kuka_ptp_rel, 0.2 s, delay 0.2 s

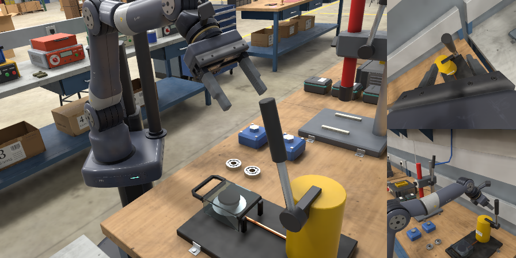R joints -41 29 50 -6 55 14, 564 410 411, 60 41 -68, 49 -87 -8, 72. Torso joints 520. Camera 1105 320 631, -89 -1 -46, 4 99 -9

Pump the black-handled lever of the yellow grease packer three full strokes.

PTP_REL {A1 0.24, A2 2.15, A3 -1.59, A4 0.33, A5 -1.44, A6 -0.96}
